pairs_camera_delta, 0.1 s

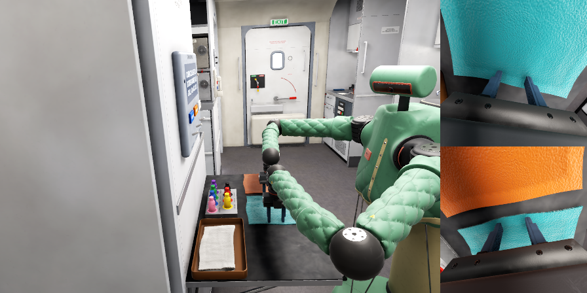R 255 247 1389, 5 95 30, 100 -3 -5, 48. L 242 315 1185, 5 95 31, 100 -3 -5, 48. Base. Camera 694, -5 -95 -31

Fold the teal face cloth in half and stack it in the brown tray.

R: position x=+0 y=+4 z=+1 rotation rx=+0.1 ry=+0.0 rz=+0.0 | L: position x=+0 y=+3 z=+0 rotation rx=+0.0 ry=+0.0 rz=+0.1 | base forward=+0 left=+0 turn_left=+0.0
